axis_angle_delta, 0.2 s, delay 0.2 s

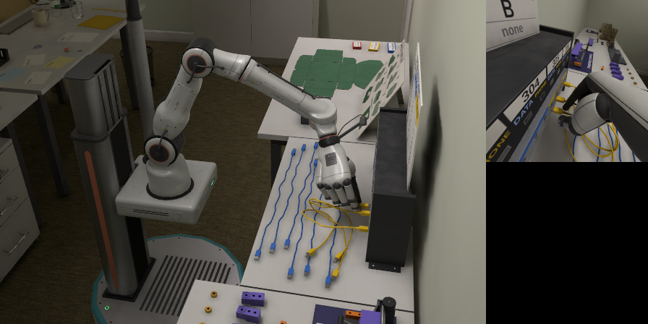R 719 -122 91, 44 -1 -90, -1 -100 0, 4, tips 21 48 176, 22 84 178, 9 61 98, -14 58 87, -31 56 79. Base. Camera 720 -1508 1144, -21 81 -55, 97 23 -3

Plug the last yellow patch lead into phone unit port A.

position: -0.3 0.1 0.0; rotation: 0.04 -0.99 0.17 3.1; gripper: 0.3; thumb: 0.1 -0.2 0.0; index: 0.1 -0.8 0.0; middle: 0.0 0.1 0.8; ring: 0.0 -0.1 0.7; little: 0.1 -0.1 0.6
base: 0.0 0.0 0.0
